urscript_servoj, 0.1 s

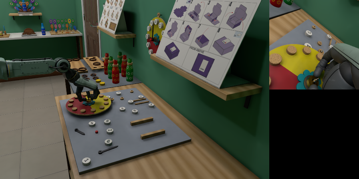R joints 24 -7 92 -9 -49 15, 485 -187 53, 0 0 -100, 82 -58 0, 10, tips 21 35 128, 24 76 131, 8 53 83, -13 50 74. Torso joints 826. Base. Camera -303 -932 610, 79 45 -42, 51 -86 2
servoj([0.4234, -0.1241, 1.5992, -0.1534, -0.8466, 0.2592])
rq_move(234)
set_thumb([0.021, 0.035, 0.128])
set_index([0.024, 0.076, 0.131])
set_middle([0.008, 0.053, 0.083])
set_ring([-0.013, 0.050, 0.074])
set_torso([0.826])
set_base([0.000, 0.000, 0.0000])

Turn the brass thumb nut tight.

servoj([0.3483, -0.1164, 1.5862, -0.3440, -0.9072, 0.5965])
rq_move(241)
set_thumb([0.023, 0.037, 0.127])
set_index([0.025, 0.072, 0.129])
set_middle([0.008, 0.053, 0.084])
